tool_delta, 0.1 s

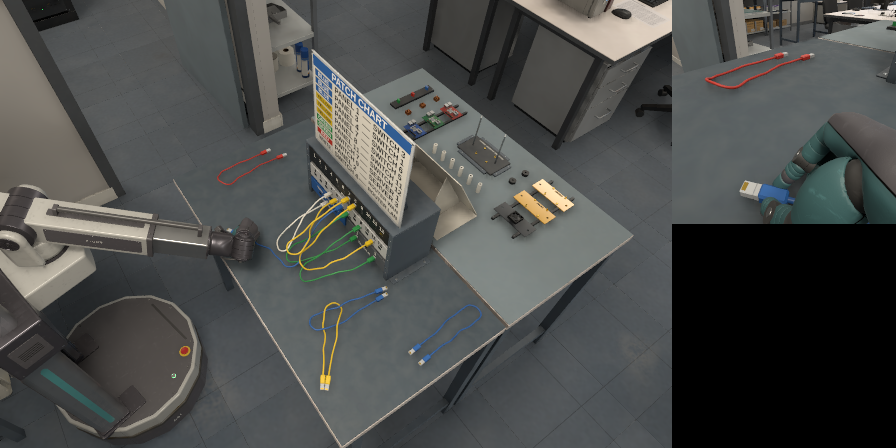R -350 1387 987, -54 79 29, 47 0 88, 0, tips 18 37 121, 17 60 122, 6 33 80, -8 30 73, -16 30 63. Base. Camera 1400, 0 80 59, 100 0 0

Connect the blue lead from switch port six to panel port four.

R506500493t500522490i504475491m500499496r500499496l501499497
